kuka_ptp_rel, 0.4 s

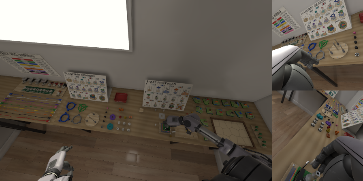R joints -34 42 110 69 -45 -56, 256 -357 108, 0 4 -100, 63 78 2, 24, tips 15 27 124, 22 67 125, 5 66 125, -11 40 66, -27 38 60. L joints -19 19 133 11 -76 14, 369 320 271, 0 0 -100, -100 0 0, 96, tips 15 12 123, 26 -105 124, 5 -106 125, -16 -106 122, -40 -102 103. Torso joints 762. Base. Head -28 58. Camera 221 -32 961, 47 -25 -85, -47 -88 0

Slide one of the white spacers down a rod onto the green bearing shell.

R: PTP_REL {A1 -3.09, A2 4.78, A3 4.64, A4 -0.15, A5 2.72, A6 5.22}
R: GRIP(24.7)
L: PTP_REL {A1 -0.02, A2 0.21, A3 0.01, A4 0.09, A5 0.03, A6 0.14}
